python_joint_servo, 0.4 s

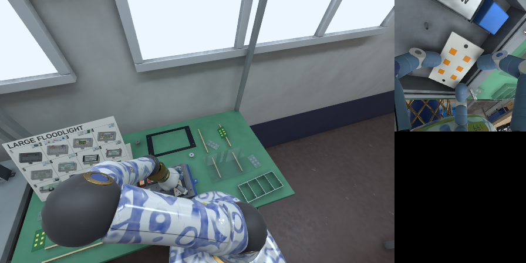R joints -81 48 -49 131 37 32 95, 323 119 858, 0 -35 -94, 1 -94 35, 49, tips 0 -36 137, 26 17 136, -26 17 136. Torso joints 584. Base. Camera 14 129 1604, 61 -19 -77, -29 -96 0
arm.servo_j([-1.417, 0.845, -0.850, 2.294, 0.639, 0.560, 1.652])
arm.gripper.move(0.049)
arm.move_thumb(0.000, -0.036, 0.137)
arm.move_index(0.026, 0.017, 0.136)
arm.move_middle(-0.026, 0.017, 0.136)
torso.move(0.584)
base.move(0.000, 0.000, 0.000)

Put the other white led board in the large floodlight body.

arm.servo_j([-1.401, 0.847, -0.838, 2.299, 0.647, 0.545, 1.640])
arm.gripper.move(0.045)
arm.move_thumb(0.000, -0.032, 0.137)
arm.move_index(0.025, 0.015, 0.136)
arm.move_middle(-0.026, 0.015, 0.135)
